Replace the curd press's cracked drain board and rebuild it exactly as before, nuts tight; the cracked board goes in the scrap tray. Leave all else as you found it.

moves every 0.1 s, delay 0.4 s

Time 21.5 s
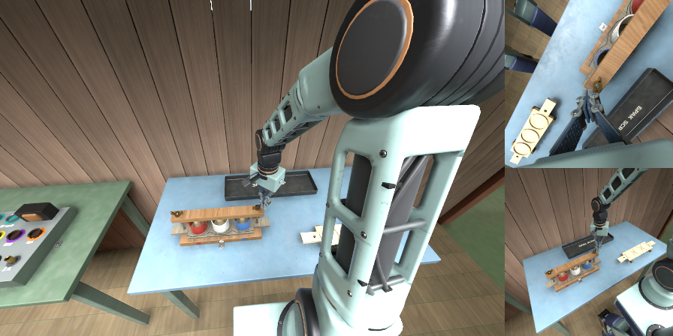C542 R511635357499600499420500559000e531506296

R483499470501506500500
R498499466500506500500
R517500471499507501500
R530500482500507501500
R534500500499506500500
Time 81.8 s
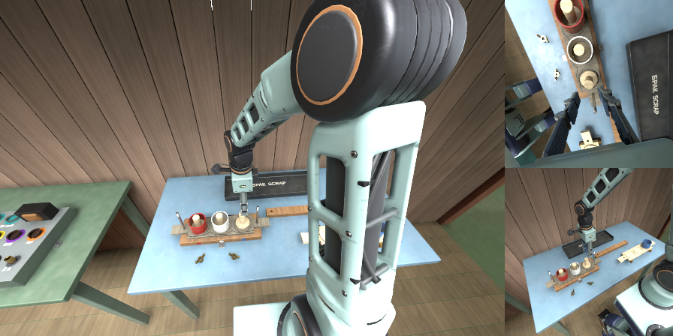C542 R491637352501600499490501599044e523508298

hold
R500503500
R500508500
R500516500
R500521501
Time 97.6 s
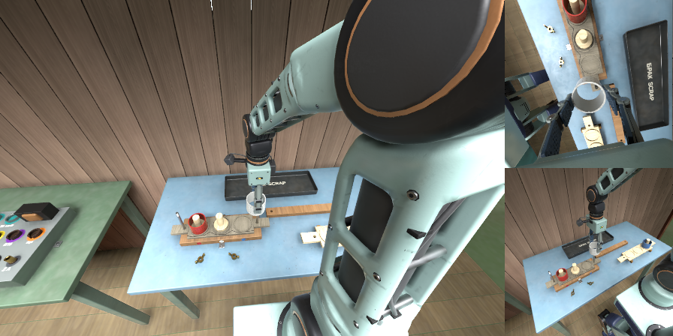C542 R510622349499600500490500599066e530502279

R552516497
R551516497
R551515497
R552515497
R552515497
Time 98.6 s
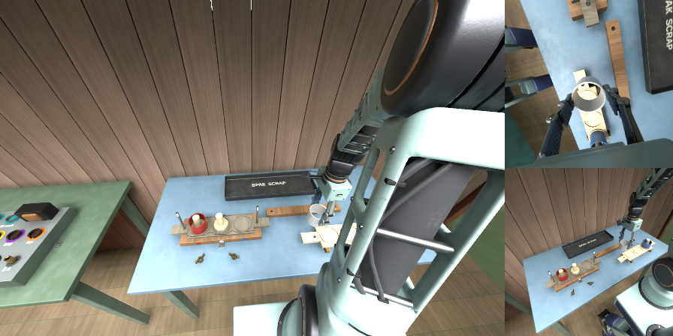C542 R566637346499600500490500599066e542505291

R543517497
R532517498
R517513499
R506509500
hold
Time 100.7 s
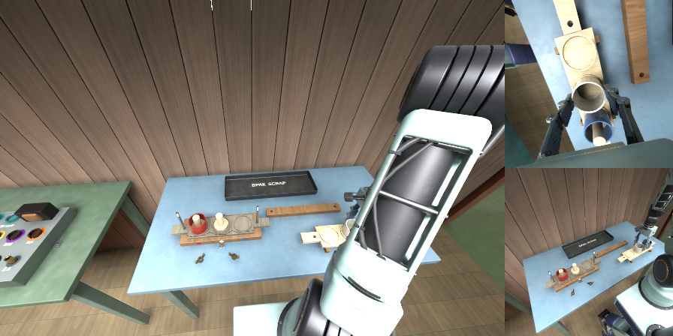C542 R599657344500600500490500600066e561517307

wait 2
R500497500
R500491500
R500481500
R497473500500500500460
R485470501500500500460
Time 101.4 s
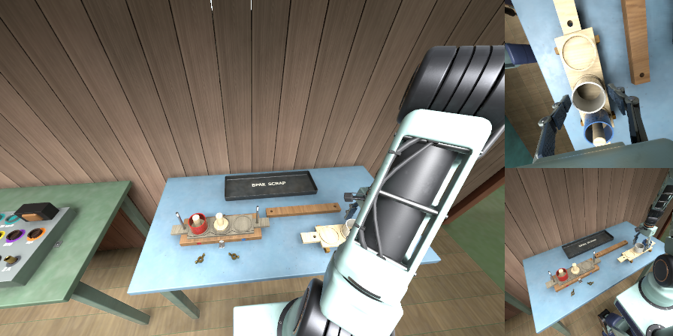C542 R599657344500600500490500600085e561517307

R471474502500500500460
R458481503
R450488503
R447491503
R446491503
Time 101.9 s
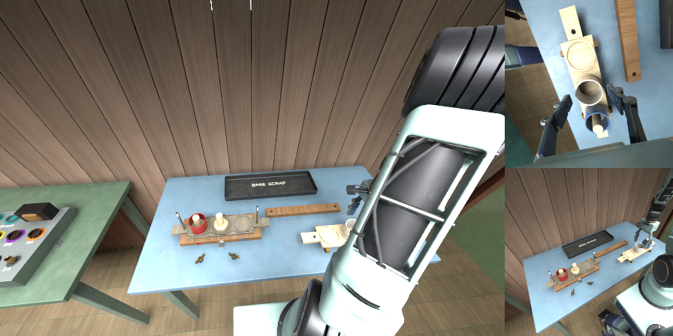C542 R597646344500600501490500600075e555512301

R446491503
R447491504
R446491504
R445491504
R445491503
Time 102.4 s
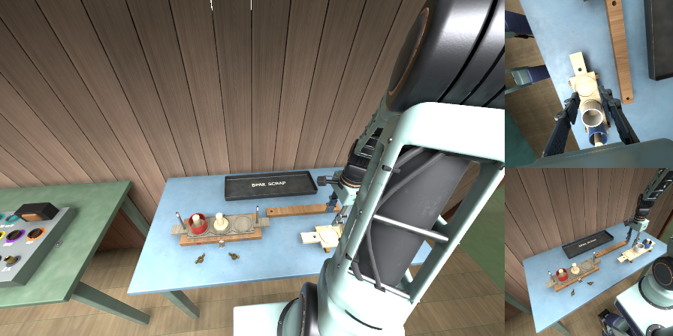C542 R570639345501600501490500599044e542505291

R446491503
R447491504
R446491504
R447492503
R446494503
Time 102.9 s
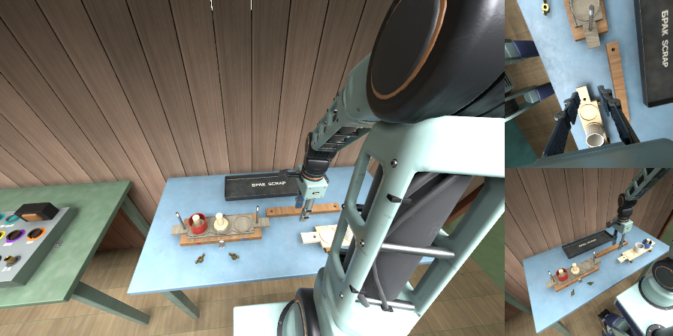C542 R538633347501600500490500599044e533503283

R445497504
R445500504
R445504503
R445507503
R445508503e476509517
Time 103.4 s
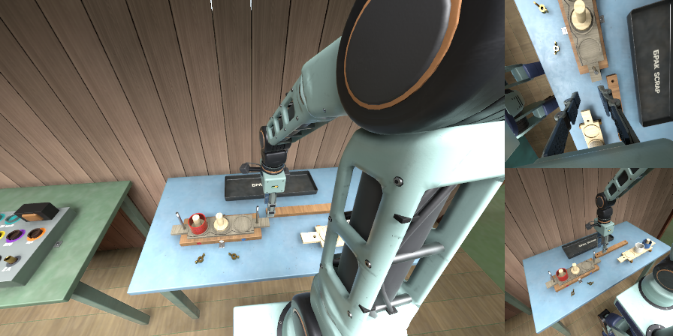C542 R509629349501600500490500599044e527503285

R448509503
R457514502
R468518502
R482515501
R494509501
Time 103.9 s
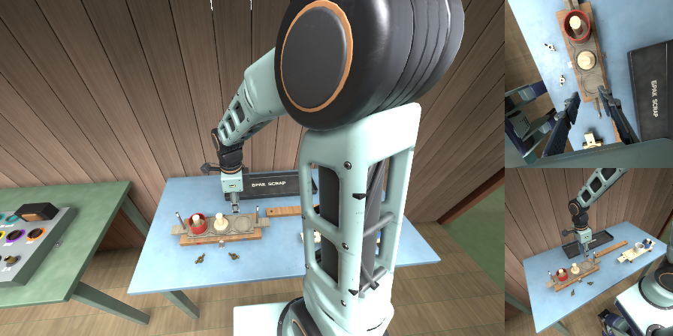C542 R483632350501600500490500599044e518507292

R500504500
hold
hold
hold
R500504501
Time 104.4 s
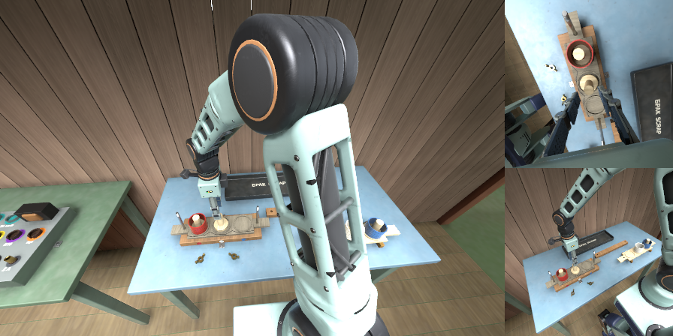C542 R468639350501600500490500599044e510511300

R500508501
R500516500
R500521499
R500518500
R500510500
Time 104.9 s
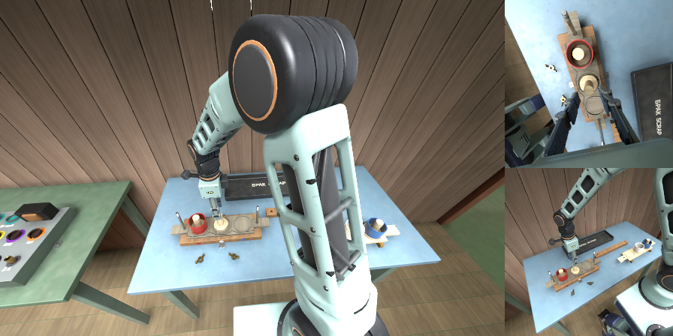C542 R468639351500600500490500599044e510512300

hold
R500501500
hold
R500500500500500500474
hold
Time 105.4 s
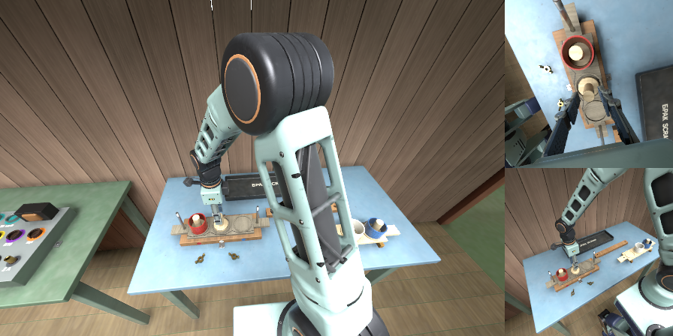C542 R468648350500600500490500599044e507515304

hold
hold
hold
hold
hold
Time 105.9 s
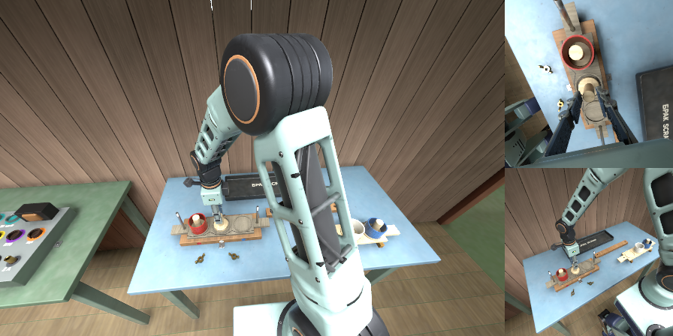C542 R468648350500600500490500599025e507515304

R500500500500500500490
hold
hold
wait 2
R500496500
R501491500
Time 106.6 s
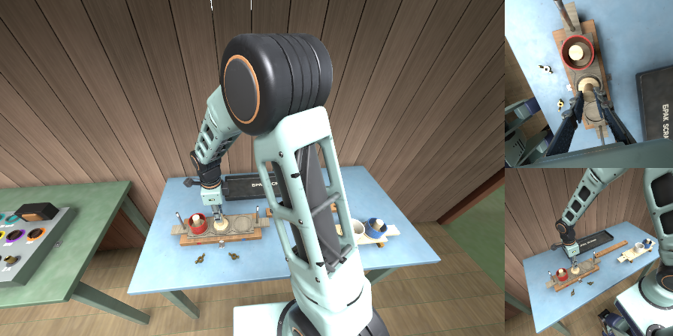C542 R468648350500600500490500599024e507515304

R505480500
R511469500
R522462499
R532462498
R539461498
R540463497
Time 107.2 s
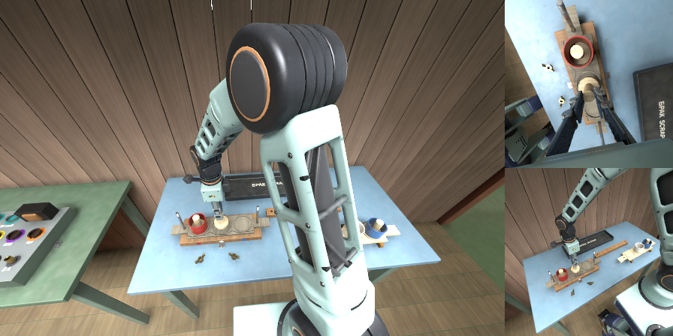C542 R470642350500600500490500599024e509513302

R541466497
R544471497
R549483497
R554495497
R555502498
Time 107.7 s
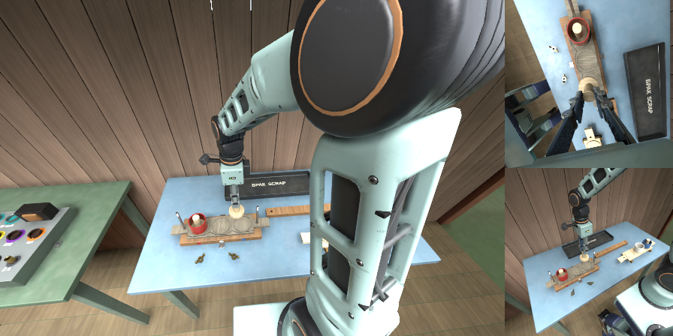C542 R490619349499600501490499599024e524503283

R555504497
R555507497
R554508497
R555509497
R555509497
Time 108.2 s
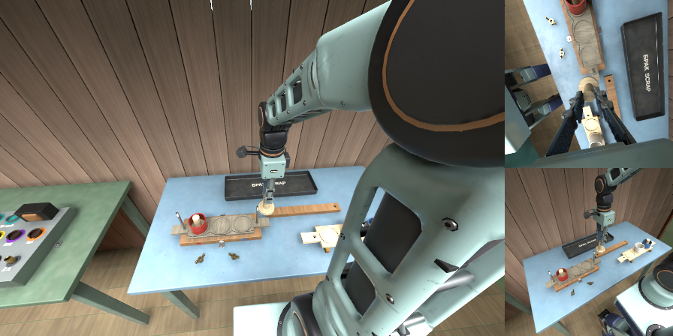C542 R516615348499600500490500599024e530501275

R554509497
R554508497
R554508497
R554508497
R555509497
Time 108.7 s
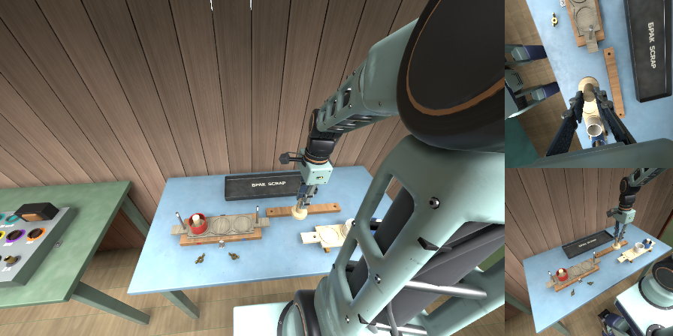C542 R548620347499600500490500599024e535501276

R554509497
R554509497
R553509497
R545511497
R535513497
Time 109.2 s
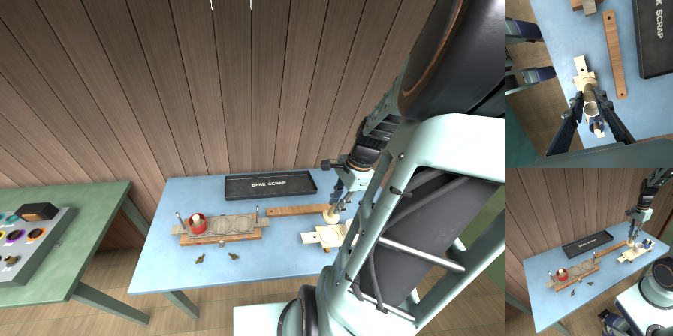C542 R578625345499600500490500599024e541503285

R519512499
R507509500e502504509
hold
R499501500
hold
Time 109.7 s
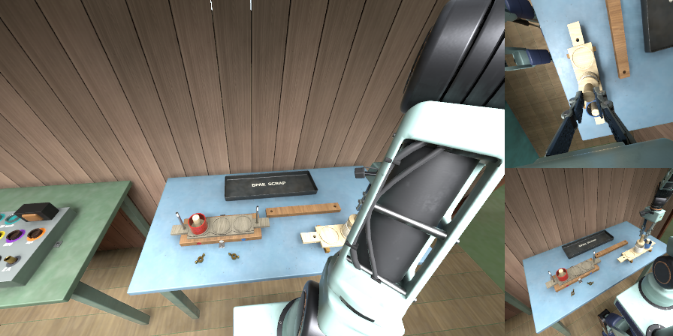C542 R599631344499600500490500600024e549508295

hold
R499502500
R499505499
R500509499
R500512500
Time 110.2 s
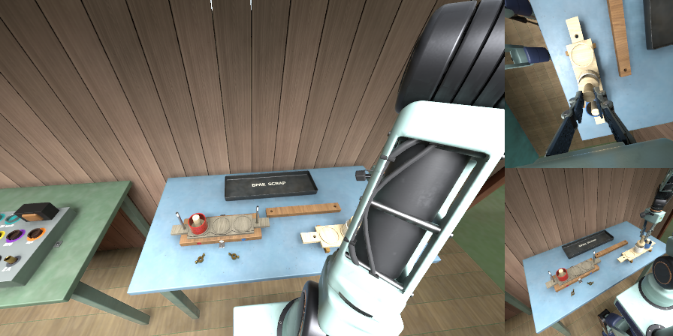C542 R599632344500600500490500600024e549508296

R500515500
R499518500
R500520500
R500522500
R500520500
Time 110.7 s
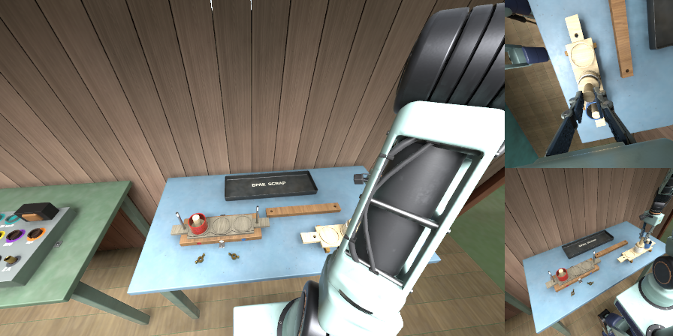C542 R599637344500600500490500599024e550509298

R500516500
R500510500
R500506500
hold
hold
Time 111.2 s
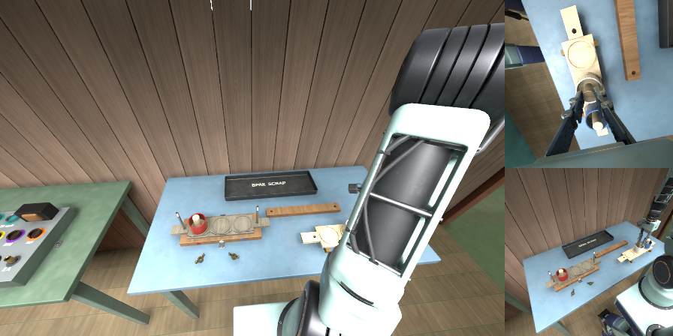C542 R599648344500600500490500600024e554514305

R500500500500500500520
hold
hold
hold
hold
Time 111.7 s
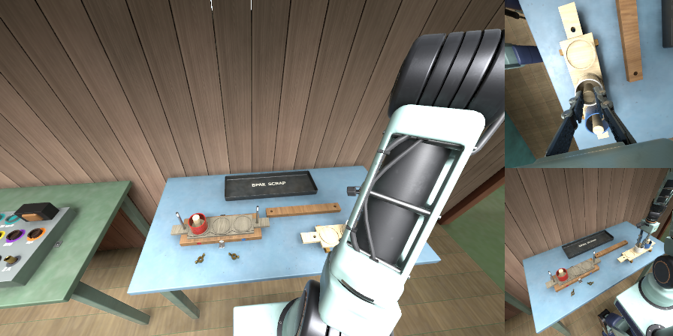C542 R599649344500600500490500600024e555514305

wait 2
R500497500
R500492500
R498481500
R493474500500500500540
R478475501
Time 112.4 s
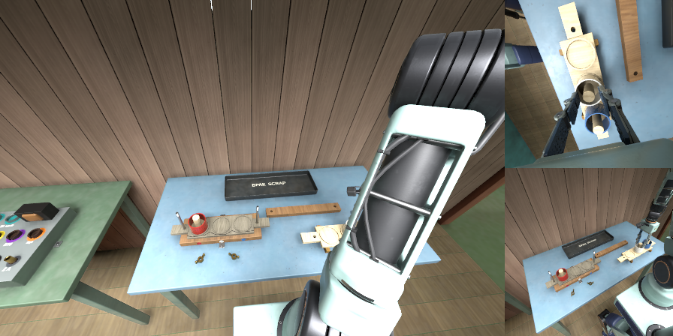C542 R599649344500600500490500600044e555514305

R462482502
R451489502
R447492502
R447494502
R446494502
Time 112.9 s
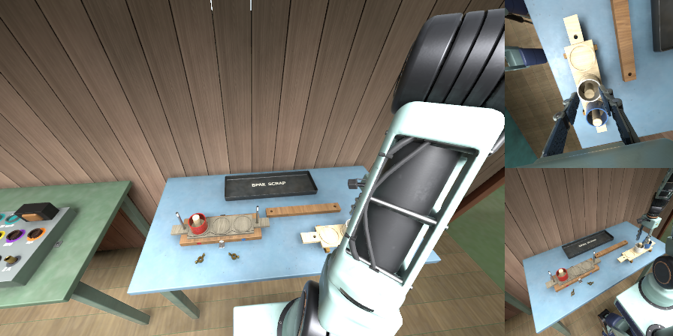C542 R592639344500600501490499600058e547508297

R447494502
R447494503
R447494503
R447495502
R447494502
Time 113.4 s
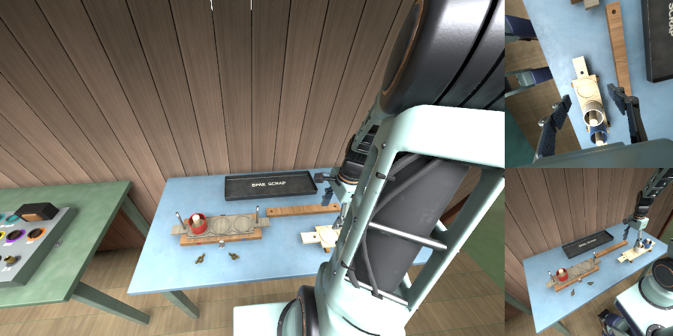C542 R564635345501600501490500600084e537504286

R446494502
R447494502
R446494502
R447495502
R447497502
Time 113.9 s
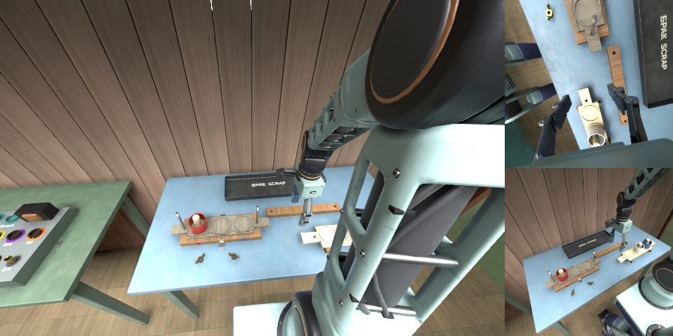C542 R536631346501600500490500600084e531502281

R447500503
R446502503
R446505502e480506514
R447507502
R447509502
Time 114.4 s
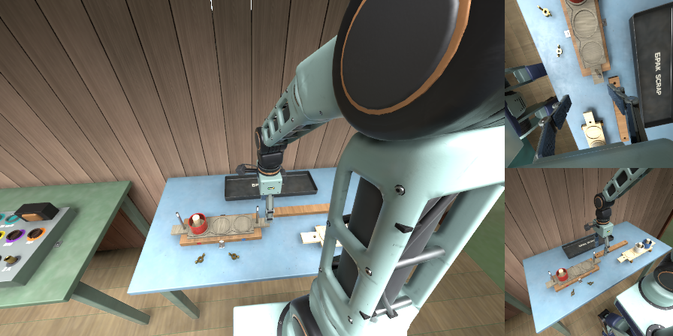C542 R510629346501600500490500600084e527502282

R448510503
R448510502
R447510502
R447510502
R450512502
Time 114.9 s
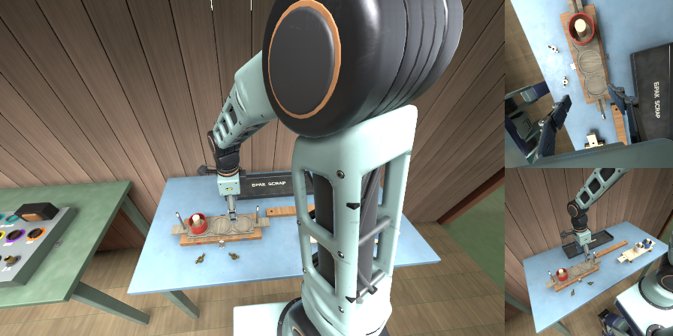C542 R481632347501600500490500600084e516506290

R462517501
R476520501
R489517501
R497511501
hold
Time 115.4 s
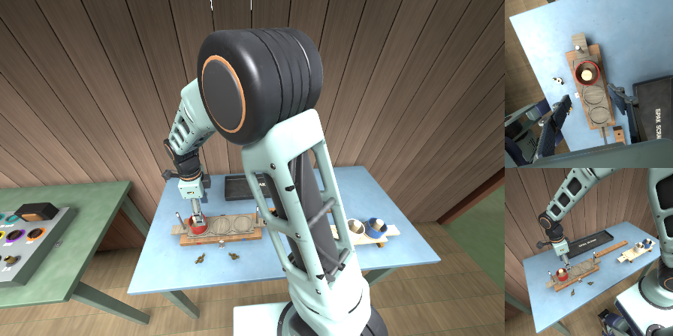C542 R451638348501600499490501599084e499516301

hold
hold
R501502500
R501505500
R501512499
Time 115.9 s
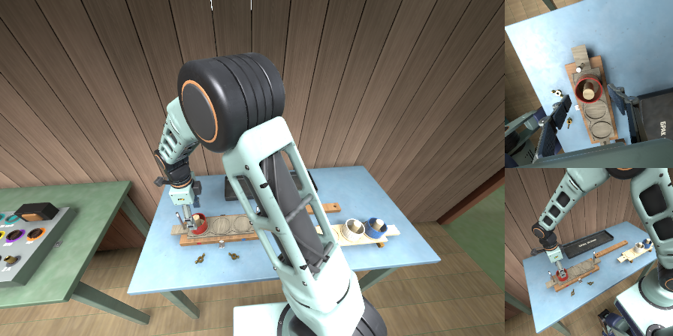C542 R446645348500600500490500599084e496519303

R500518499
R500520500
R501517500
R501512500
R500507500
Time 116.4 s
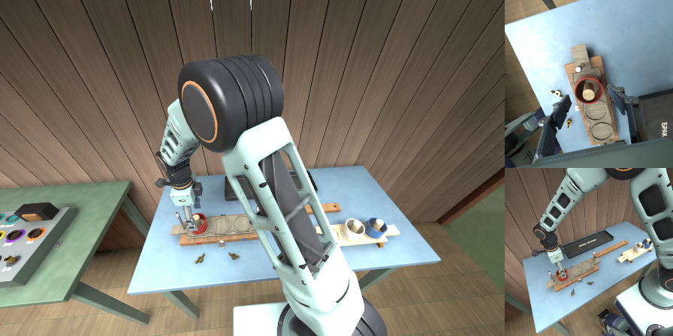C542 R446648348500600500490500599084e494521305

hold
hold
R500500500500500500478
hold
hold
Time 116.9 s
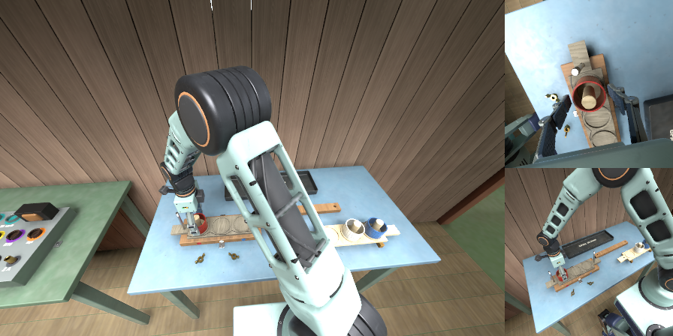C542 R447655348500600500490500599084e492523307

hold
R500500500500500500493
hold
hold
hold
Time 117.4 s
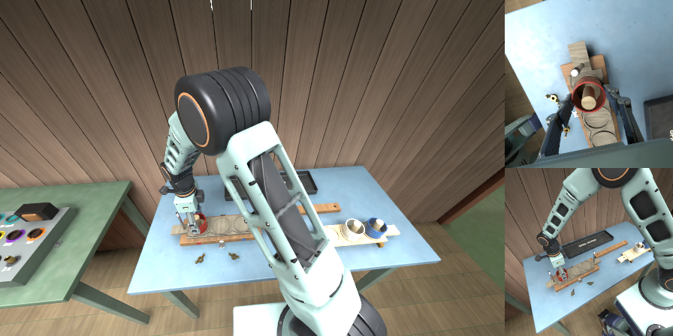C542 R447655348500600500490500599066e492523307

R500497500
R500492500e501496494
R500482500e504491490
R500472500
R500467500
R501465500
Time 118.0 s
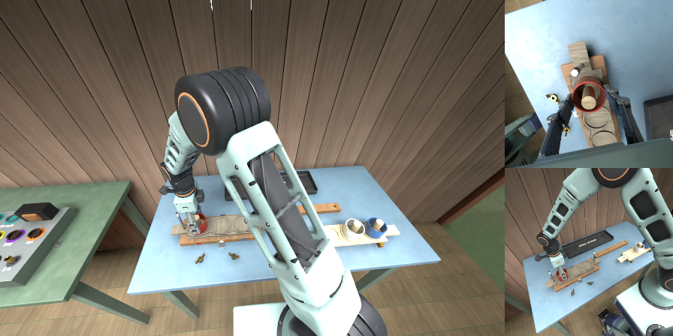C542 R447654348500600500490500599066e493522306

R504465499
R511466499
R527473499
R542482498
R551488498
